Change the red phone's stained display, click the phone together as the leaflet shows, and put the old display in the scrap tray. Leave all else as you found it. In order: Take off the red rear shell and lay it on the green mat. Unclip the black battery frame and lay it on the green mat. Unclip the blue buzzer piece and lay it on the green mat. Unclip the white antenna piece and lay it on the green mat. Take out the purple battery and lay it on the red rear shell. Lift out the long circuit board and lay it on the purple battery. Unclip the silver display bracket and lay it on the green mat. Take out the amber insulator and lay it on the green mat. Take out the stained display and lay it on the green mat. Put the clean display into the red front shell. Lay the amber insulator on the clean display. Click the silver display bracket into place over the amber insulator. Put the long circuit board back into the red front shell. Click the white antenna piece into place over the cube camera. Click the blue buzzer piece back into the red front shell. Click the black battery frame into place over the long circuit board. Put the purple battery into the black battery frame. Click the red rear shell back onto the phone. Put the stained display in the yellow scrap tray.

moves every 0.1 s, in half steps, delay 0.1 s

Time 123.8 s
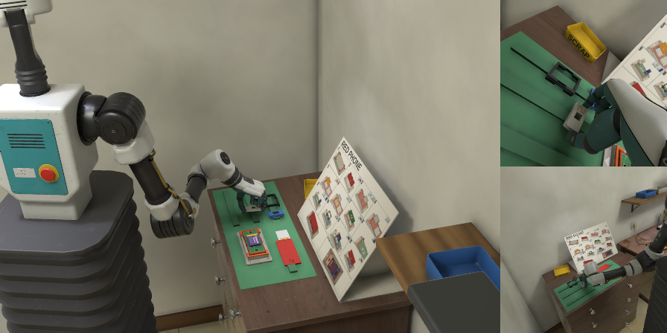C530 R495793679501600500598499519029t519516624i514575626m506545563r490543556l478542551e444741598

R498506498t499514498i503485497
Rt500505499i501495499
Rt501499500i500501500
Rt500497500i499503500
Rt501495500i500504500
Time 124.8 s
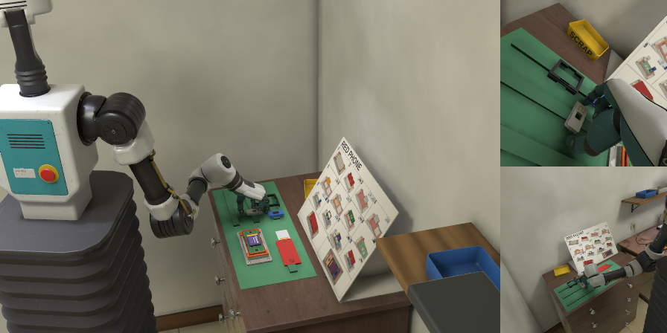C530 R496795679501600500598499520040t517510624i515585626m506543569r490541560l478540554e444741598

Ri500499500r500500502l500500502
Rr500500502
Rt498499500r500500502
R496498497l501500502
R496486497t498500500r500500501
R499472496
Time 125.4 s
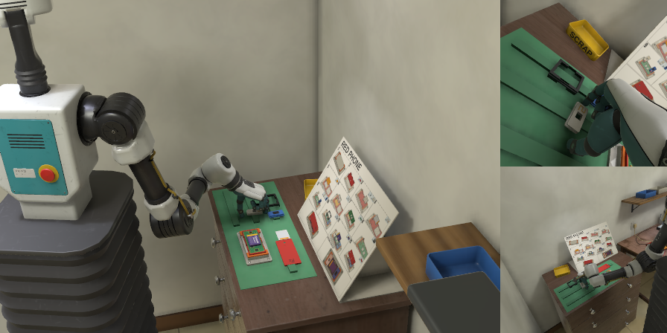C530 R496795679501600500598499519042t514506625i515584626m506543574r490541566l478539558e444741598

R499458480t501503500
R498456457t502504500
R498470427
R498486405
R498496391500498500500
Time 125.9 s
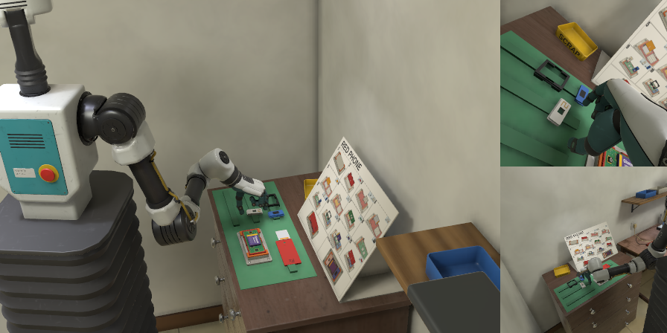C530 R495787670501600500598498519039t514509624i515584626m506543574r490540566l479539560e447741588

R496496393
R495498399
R496498411
R498498437
R499498464
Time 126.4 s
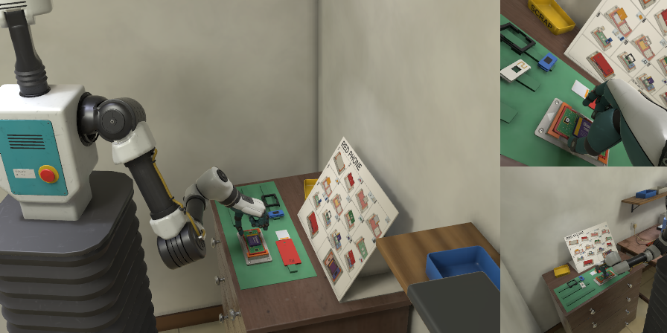C530 R495787645502600501598498520039t515510624i515584626m506543574r490540566l479539560e455733558

R498498486
R498498498
hold
hold
hold
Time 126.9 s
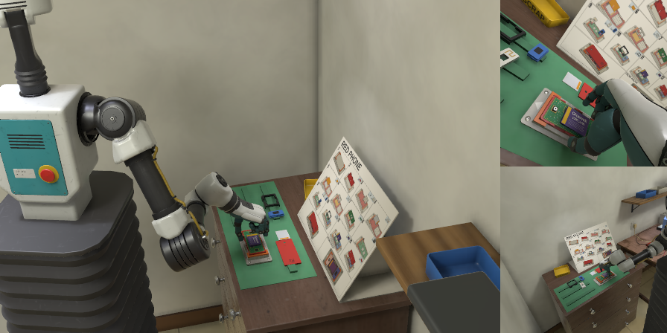C530 R495787637501600501598498520039t515510624i515584626m506543574r490540566l479539560e457730553

Rt500498500i500503500
Rt500491501i500510501
Rt500483500i500517499
Rt500481499i500518498
Rt500487498
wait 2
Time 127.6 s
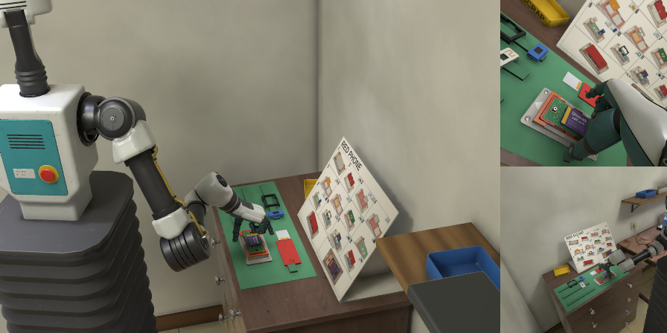C530 R495787637501600500598498520069t515490624i515604624m506543574r490540566l479539560e458730553

hold
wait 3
R498504502t500508502i500492502
R497512504t500516501i500483499
R499516504t500515500i500484498
R500514502498500502500t500511496i500488491
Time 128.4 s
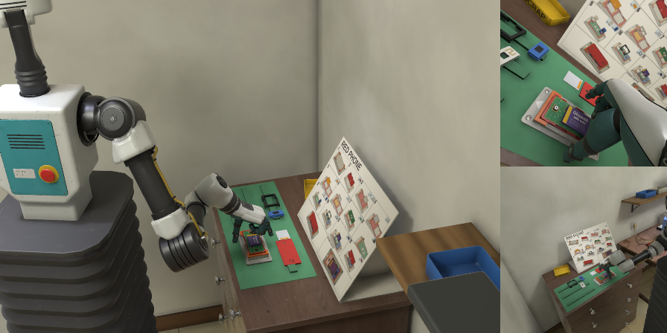C530 R495789637501600500598499520060t515495625i515596625m506543574r490540566l479539560e456730553

R498508502t500508491i501488484
R497502504500500500500t501511484i501489486
Rt501509486i501496492
Rt501506491i501498498
Rt500503497i500498500
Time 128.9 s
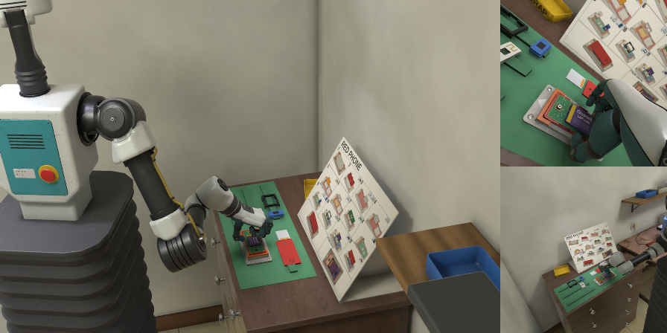C530 R495791638501600500598499520030t516515610i516576608m506543574r490540566l479539560e455731554

Rt499500500i500499499
Rt500505499i501494498m500500499r500500499l500500499
R500504500t500502499i500499499m500500501r500499500l500499500
R500510500500502500500t501505498i501496499m500500499r500500498l500500499
R500508502t501500500i499502501m500500501r500500501l500500501
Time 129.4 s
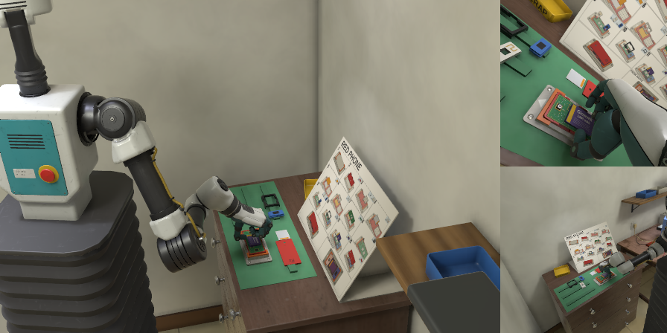C530 R495791638501600500598499520024t516519607i517573607m506543574r490540566l479539559e455731554

R497504504t500499500
Rr500500501
hold
hold
Rt501504500i501495500
hold
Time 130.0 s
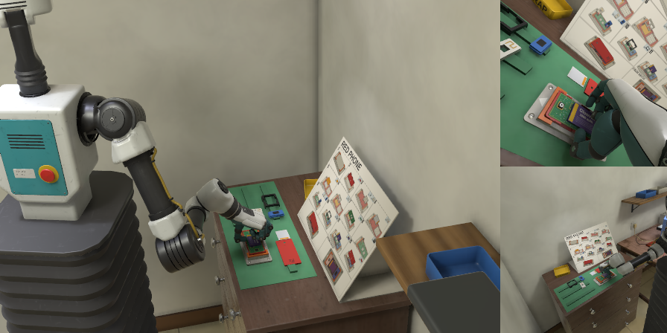C530 R495793638501600500598499519024t516519606i516574607m506543574r490540566l478539560e454732555

Ri501495500
Ri500495500
Rt500503500
Rt500499500i499500500
Rt500501499i501498499m500500499r500500499l500500499
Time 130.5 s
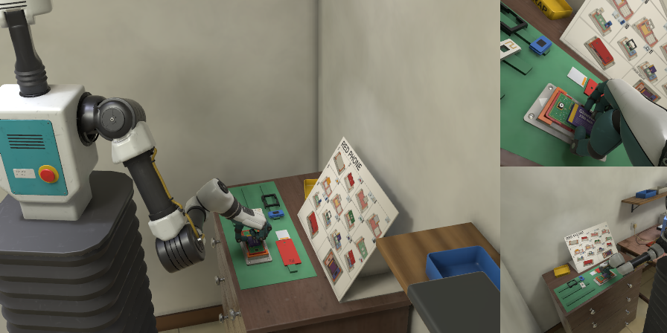C530 R495793638501600500598499519018t517523606i517568608m506543574r490540566l478539560e454732555

Rt500504499i501496498m500500497r500500497l501500497
R500498502t500505499i501494498
Rm500500497r500500497l501501497
Rt500506498i501493497m500500497r500500497l501500497
Rm500500497r500500497
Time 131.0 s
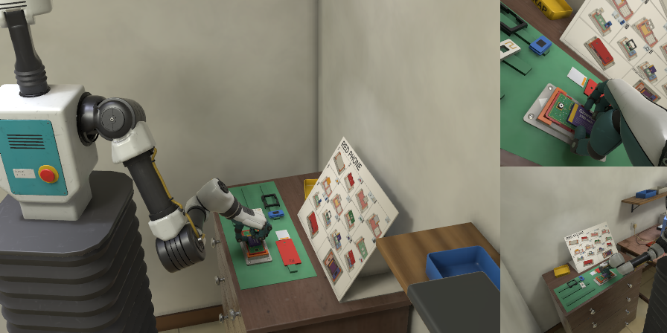C530 R495793638501600500598499519017t517524607i517568608m506543571r490540563l479539557e455732554

Rm500500497r500500497l500500498
hold
Rm500500497r500501497l500500498
hold
Rm500500497r500501498l500501498
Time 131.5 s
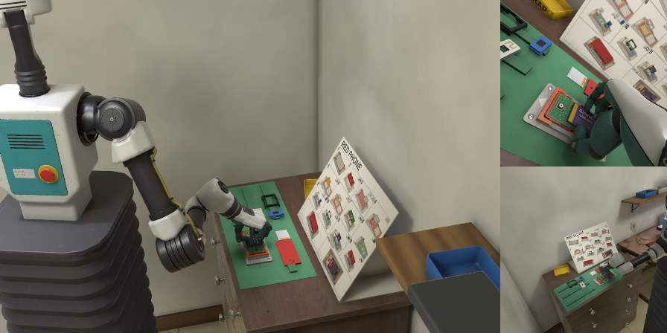C530 R495793638501600500598499519017t517524607i517568608m506543567r490540559l479540553e455732555

hold
R498496502m500501498r499501498
R498494502
R498486502m500501499r500501499l500501499
R498480502
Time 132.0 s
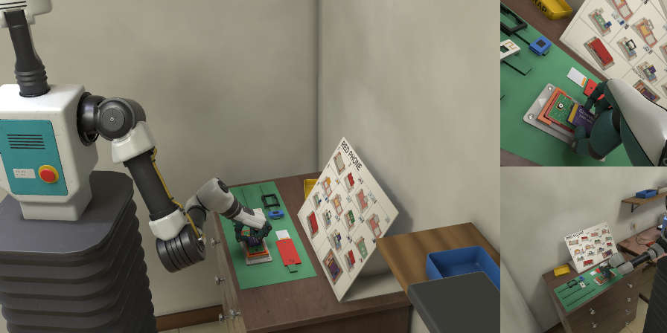C530 R495792638501600500598499519018t517524607i517568608m506544564r490542556l478541552e455732554

R498482502
hold
hold
R500496502
R510496499
R523496495
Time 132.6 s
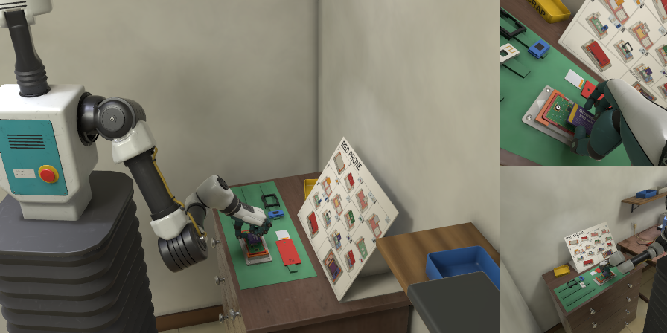C530 R495790637501600500598499519018t517524607i517568608m506545563r490542556l478542551e456731554

R546498488
R567498483500502500500
R584498477
R590500476
R569516483
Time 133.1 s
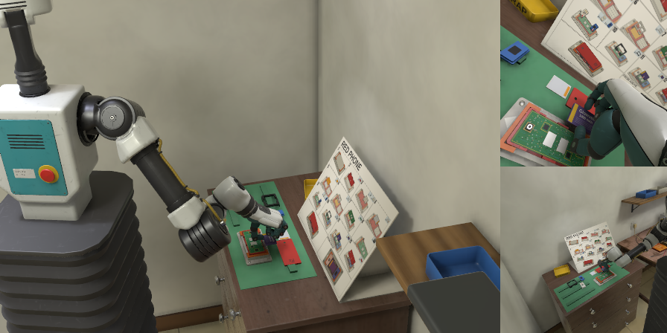C530 R510790633501600500598499518018t517524607i517568608m506545563r490542556l478542551e472720552

R541534491
R517536496
R502524500500502498500
R498512500
R498504502t500505498i501494498r499501500
